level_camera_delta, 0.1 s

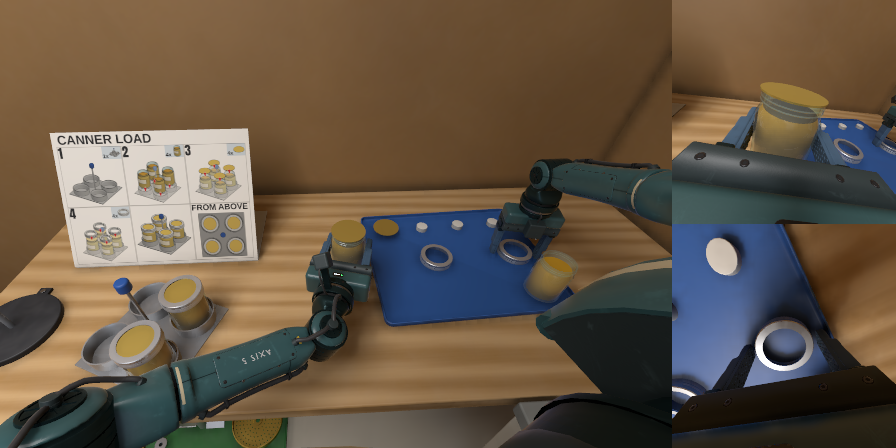R 429 529 525, 2 100 -1, 98 -2 -21, 86. L 27 433 451, 23 0 97, 97 1 -23, 67. Base. Head -27 40. Camera 546, 0 65 76, 100 0 0

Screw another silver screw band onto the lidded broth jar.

R500500500500500500460 L500499500500500500490 B500500500 E501500
